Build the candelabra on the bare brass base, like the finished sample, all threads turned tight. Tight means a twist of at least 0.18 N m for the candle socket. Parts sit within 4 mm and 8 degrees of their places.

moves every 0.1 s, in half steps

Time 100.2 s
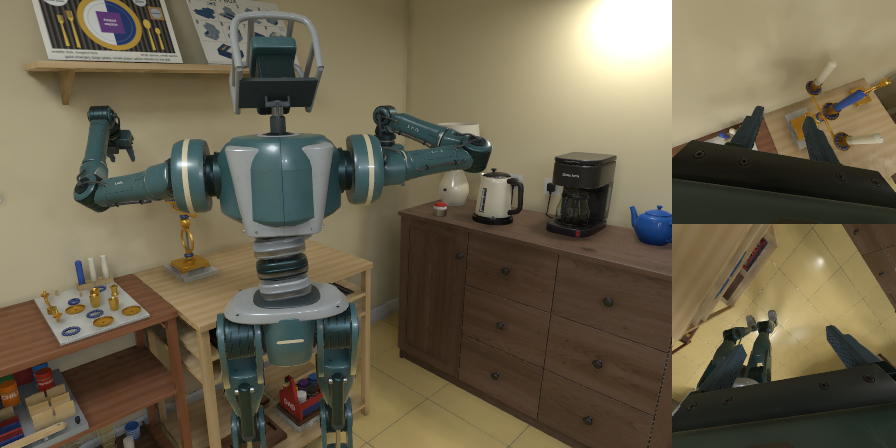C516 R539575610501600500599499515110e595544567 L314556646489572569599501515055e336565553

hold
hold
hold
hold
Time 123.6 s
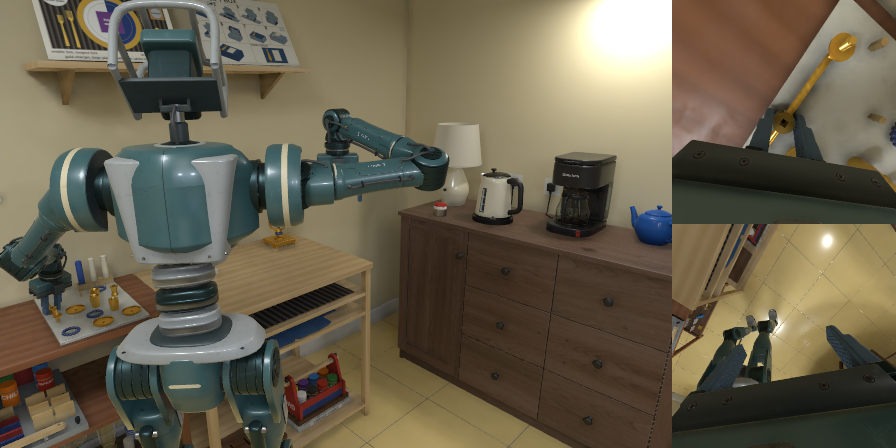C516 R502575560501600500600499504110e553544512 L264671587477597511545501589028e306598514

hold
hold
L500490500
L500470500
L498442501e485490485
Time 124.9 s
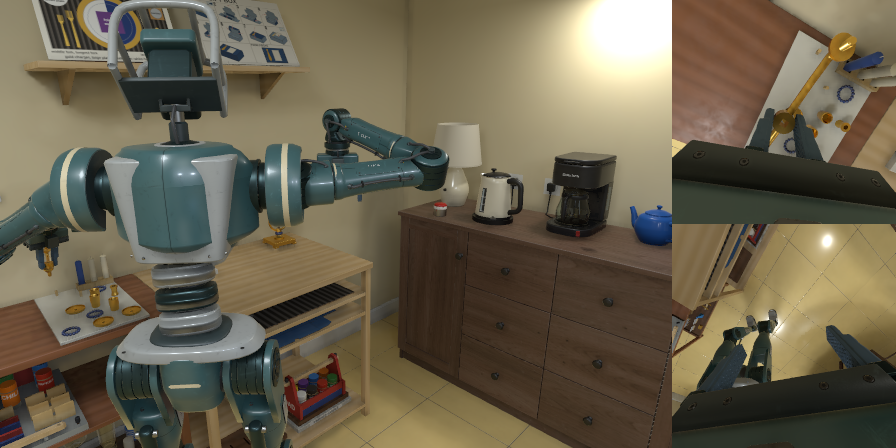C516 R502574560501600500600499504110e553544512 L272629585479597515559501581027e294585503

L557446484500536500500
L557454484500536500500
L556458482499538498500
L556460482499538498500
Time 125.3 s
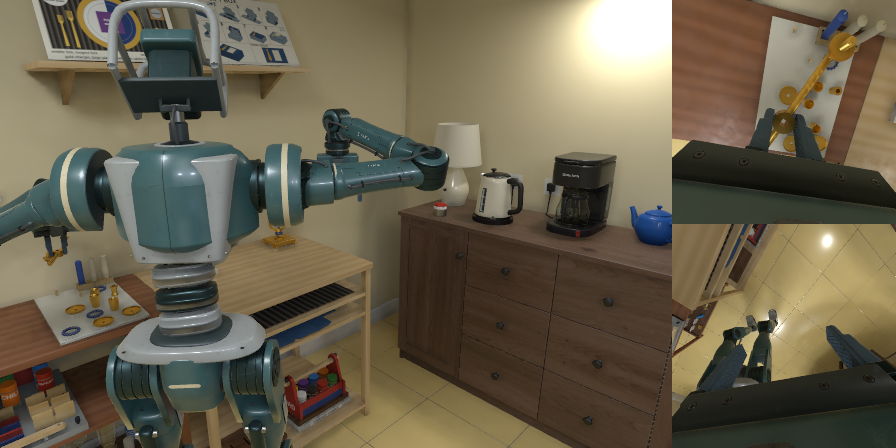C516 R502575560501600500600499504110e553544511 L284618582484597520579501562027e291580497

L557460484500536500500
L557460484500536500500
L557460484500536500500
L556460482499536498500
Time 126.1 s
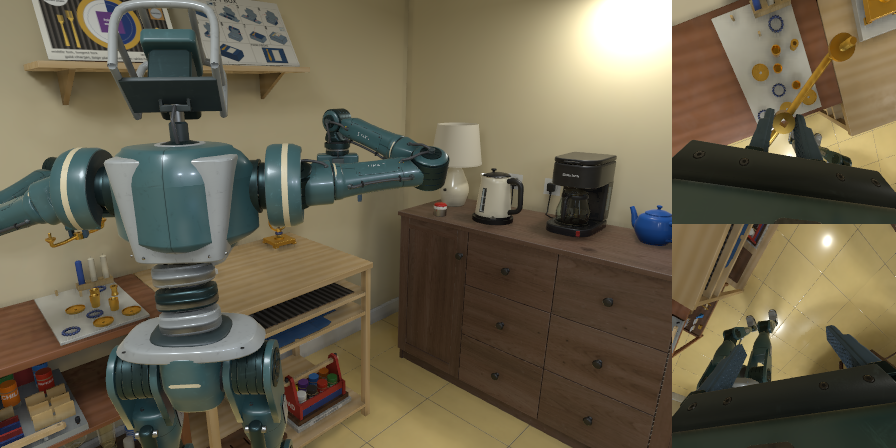C516 R502575560501600500600499504110e553544511 L308602574496597525599501512027e289574493

L552462484502534499500
L544468486500528500500e489466501
L531476491498520501500e487460498
L520486494499512498500e492470497
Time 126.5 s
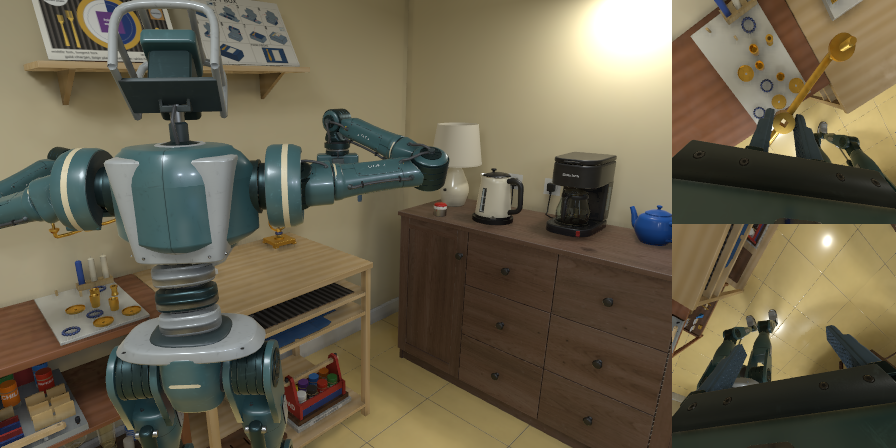C516 R502574560501600500600499504110e553544512 L318595572501597525600501491027e287568494

hold
L502498499
hold
hold
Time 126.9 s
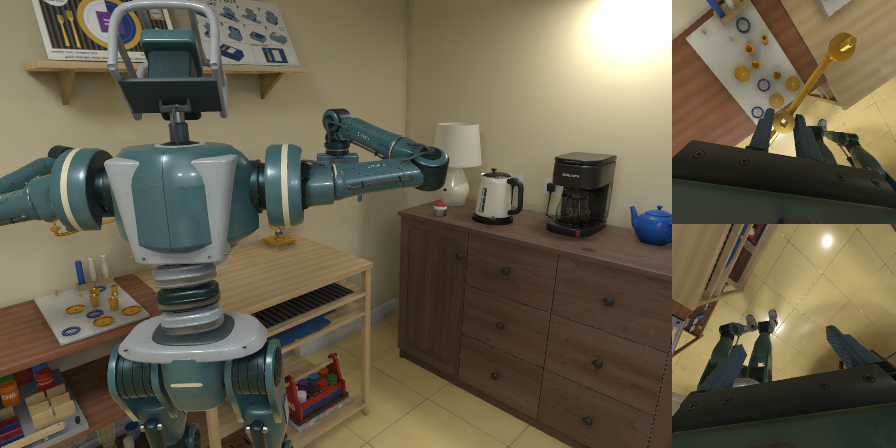C516 R502574560501600500600499504110e553545512 L319595571503597525599500489027e287567494

B502499499
B506495497
B512489494
B518483491
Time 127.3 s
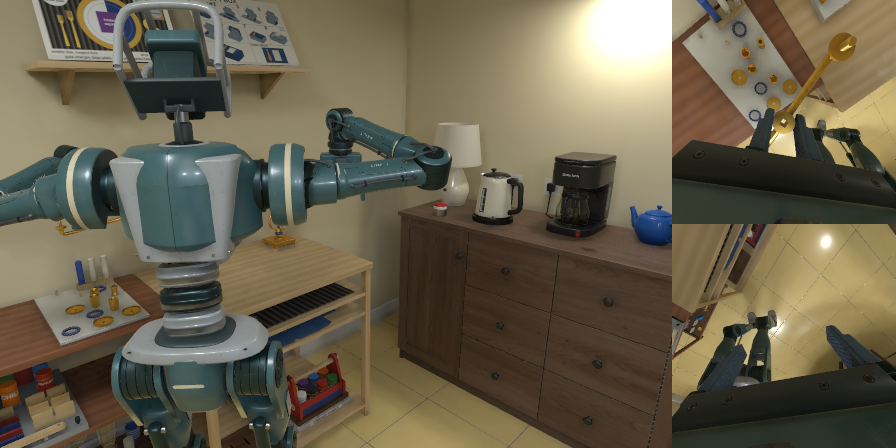C516 R504574562501600500600499503110e555545513 L321595574503597525599499488027e289567497

B524478488
B529473485
B533470483
B537467481
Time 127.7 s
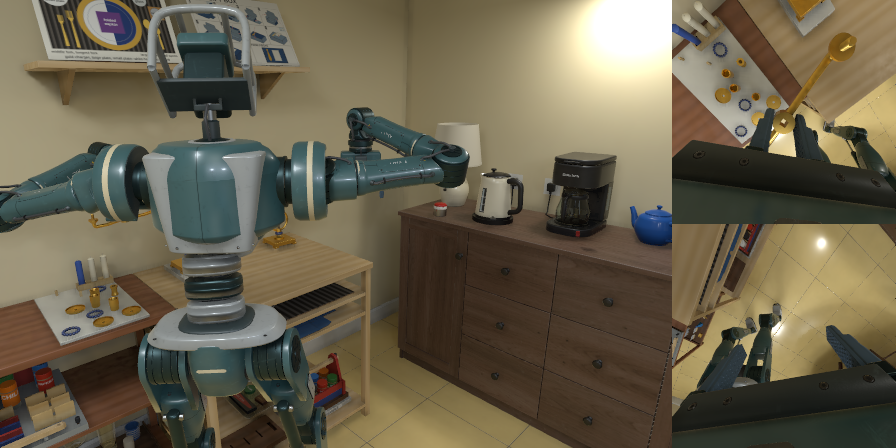C516 R520574572501600500600499498110e567545519 L338595593504597525599500484027e300567515

B539464480
B540462479
B541462479
B540463479
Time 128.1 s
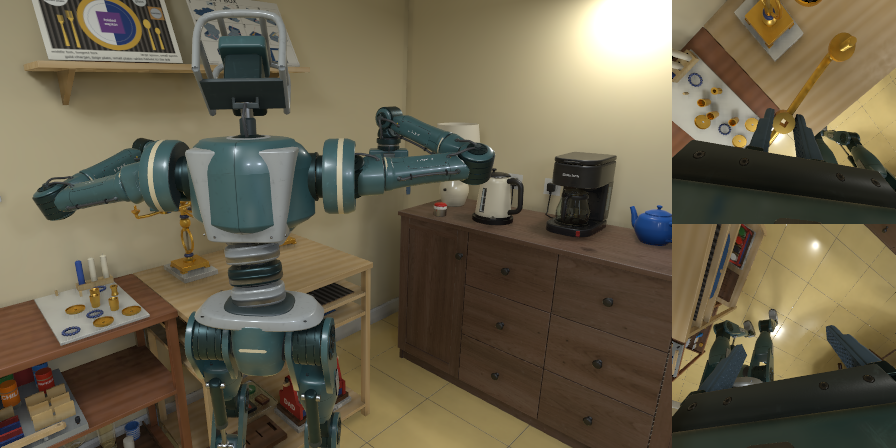C516 R541575583501600500600499492110e584545528 L361594616506597525597500477027e317567540

B539464480
B536467481
B533470483
B529474485
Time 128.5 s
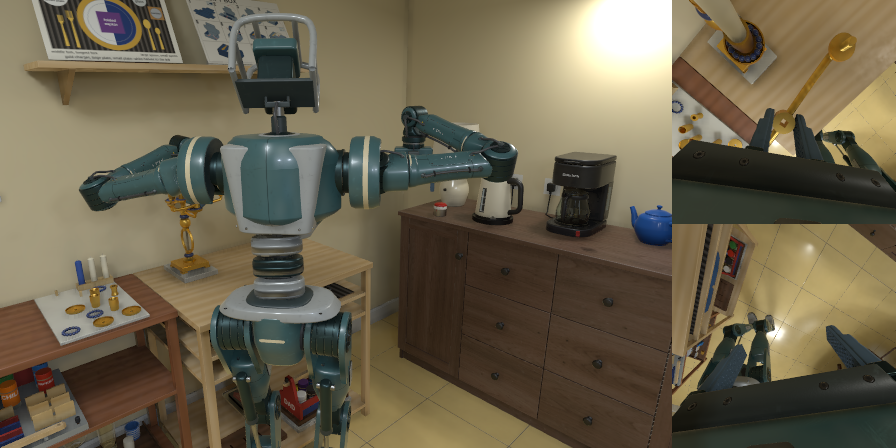C516 R560575592501600500599499486110e600545535 L382595635507597524596500472027e335567561

B524478488
B518483491
B512489494
B506495496
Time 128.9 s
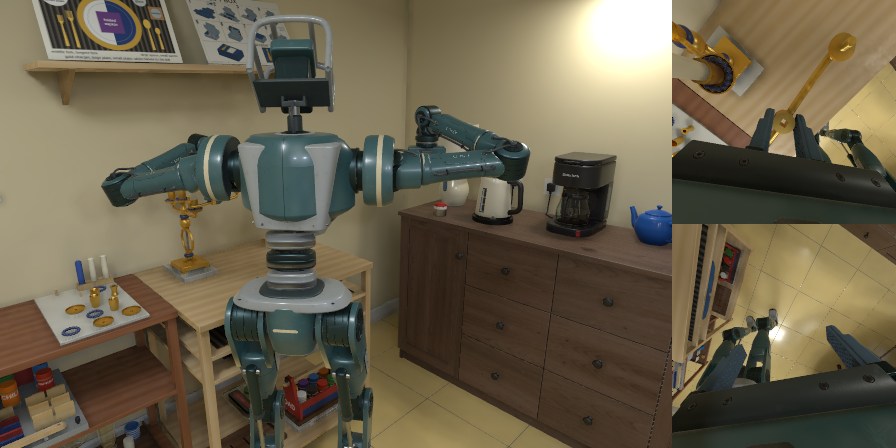C516 R569575596501600500599499484110e609545538 L392594643508597524595500470027e344567572

B505497497
B511493495
B521486491
B531480487
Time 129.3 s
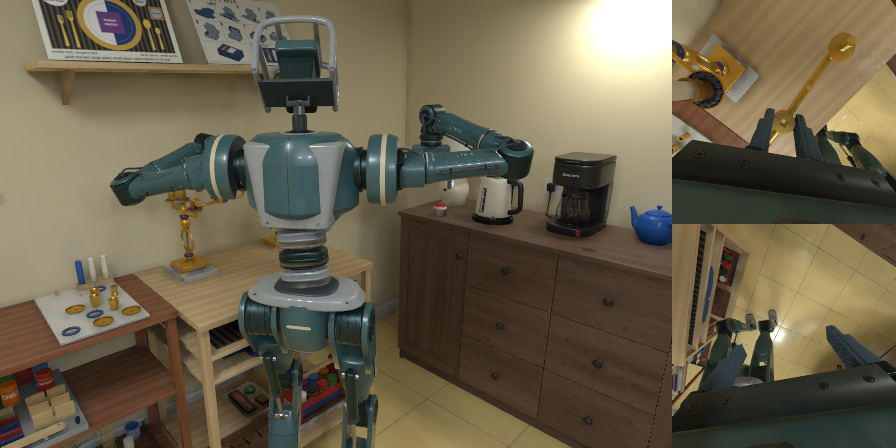C516 R574574599501600500598499482110e613545540 L398594649509597524595500468027e349567579

B540474483
B547469479
B552466477
B555464476
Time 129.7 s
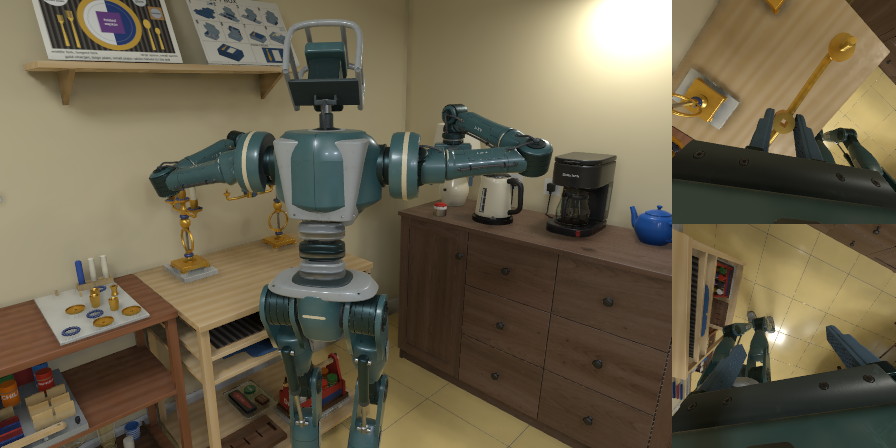C516 R595574610501600500597499476110e628545548 L422595672510597523593500462027e367567602

B556463475
B555463475
B552465476
L499498498 B547468479
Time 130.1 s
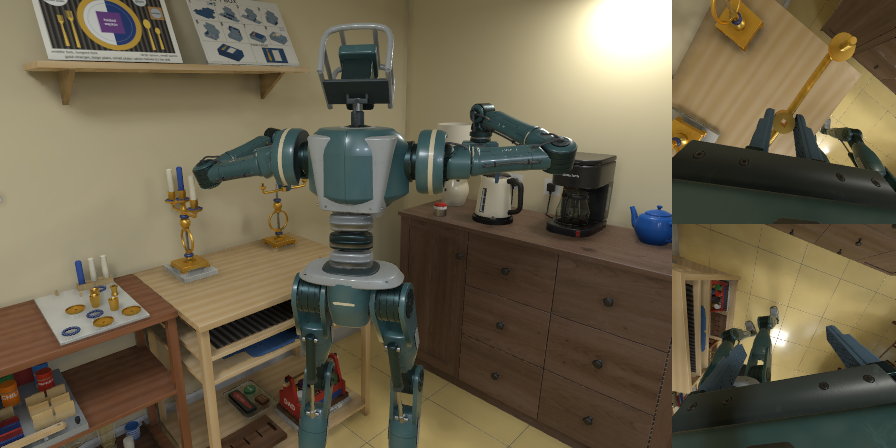C516 R619575622501600499595499469110e648545557 L451595695511597522590500456027e391567630

B541473482
B534478485
B525484488
B515491493
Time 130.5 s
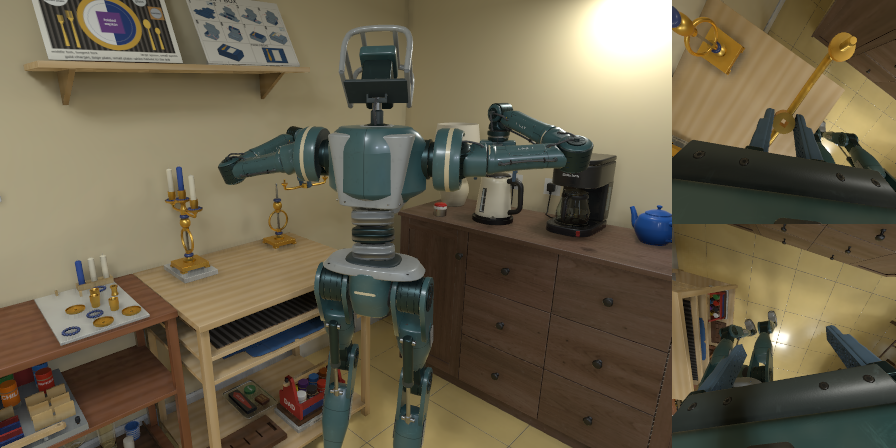C516 R634575627501600499594499465110e661545562 L469595708512597522588500452027e408567647

hold
hold
hold
hold
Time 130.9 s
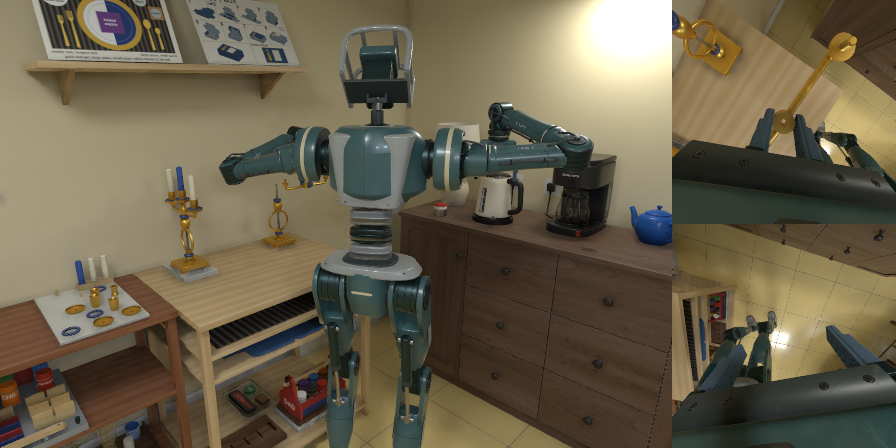C516 R633574627501600499594499465110e662545563 L469595708513597522588500452027e409567649

hold
hold
hold
L487498514
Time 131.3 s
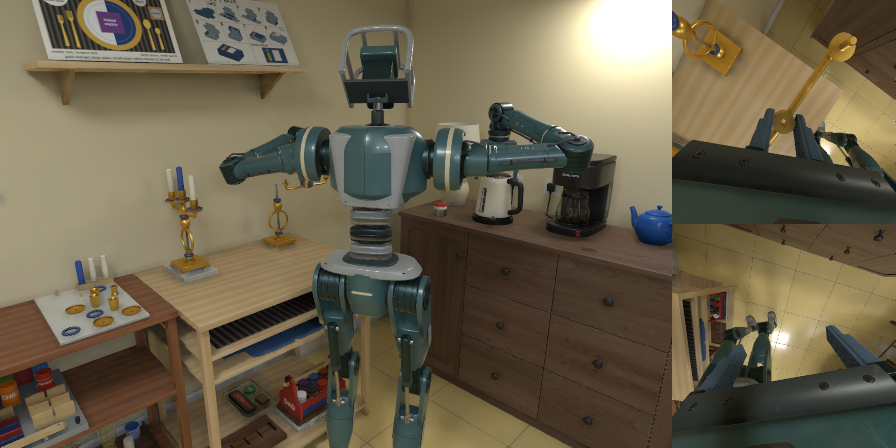C516 R634574627501600499594499465110e662545563 L469595708512597522588500452027e409567649

L472498533
L454498555
L442498571
L433498580e503466519
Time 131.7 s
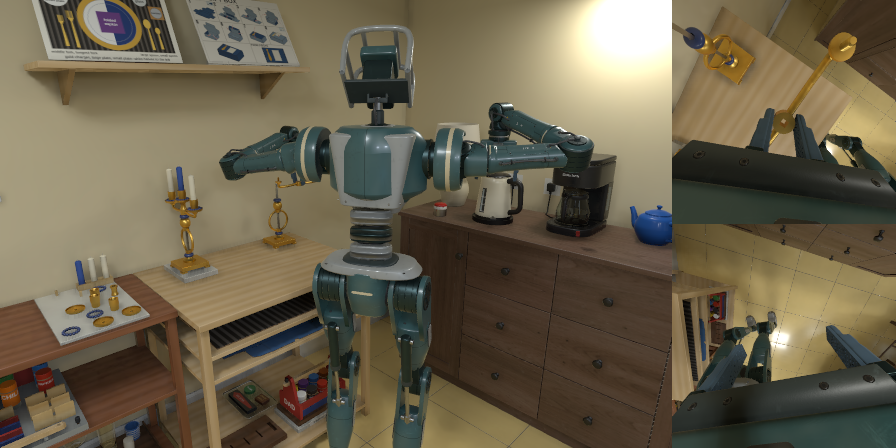C516 R634574627501600499594499465110e662545563 L460595719513597521588499452027e409563650

L427496585501502502500e513494529
L426496588
L430498586
L432498585
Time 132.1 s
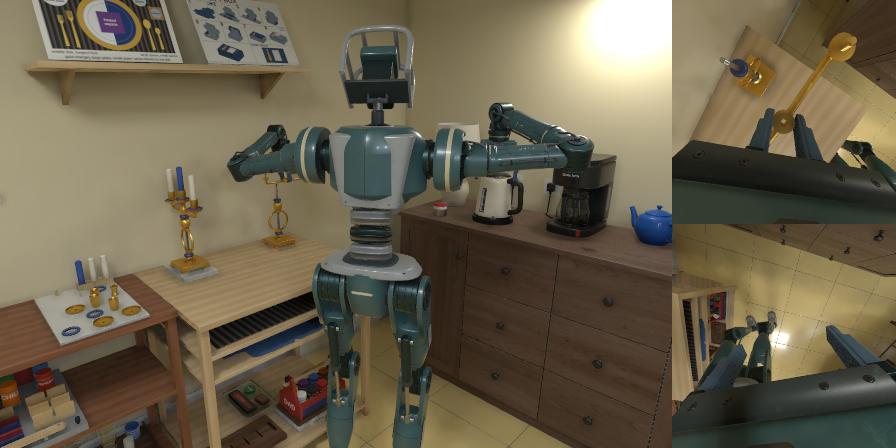C516 R634574627501600499594499465110e662545563 L443595739513597521587499451027e414566658

L431498584
L434498582
L441500576501500502500
L464506566
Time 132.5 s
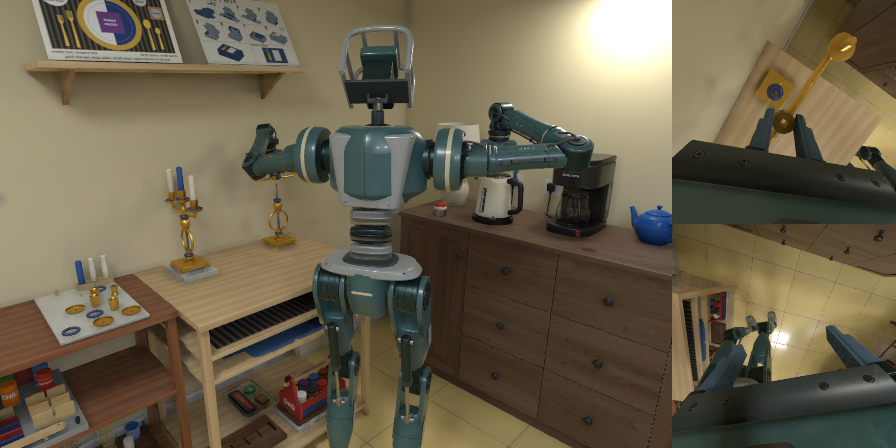C516 R634574627501600499594499465110e662545563 L429595755513597521587499451027e425567671

L490514555501502502500
L506522537
L509524522501500502500
L506516508
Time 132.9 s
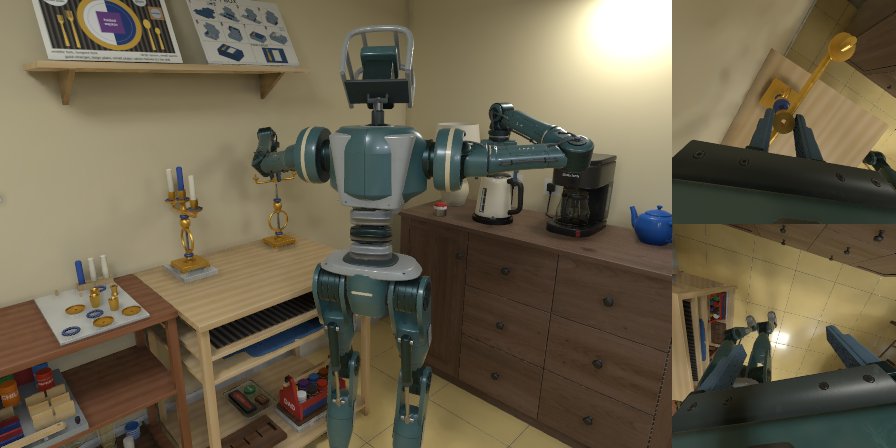C516 R634575627501600499594499465110e662545563 L430599762512597521587500450027e433566678

hold
hold
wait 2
L500500500
L500502500502500499500
